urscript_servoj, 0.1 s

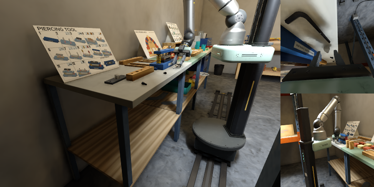R joints 0 42 3 144 128 47 -8, 400 150 853, 35 61 -71, -86 50 0, 44. Torso joints 565. Base. Camera 467 1121 1020, 18 -91 -38, -98 -19 -3
servoj([0.0084, 0.7328, 0.0578, 2.5162, 2.2369, 0.8159, -0.1483])
rq_move(154)
set_torso([0.565])
set_base([0.000, 0.000, 0.0000])

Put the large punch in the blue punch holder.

servoj([0.0001, 0.7809, 0.0484, 2.5035, 2.2610, 0.8421, -0.1838])
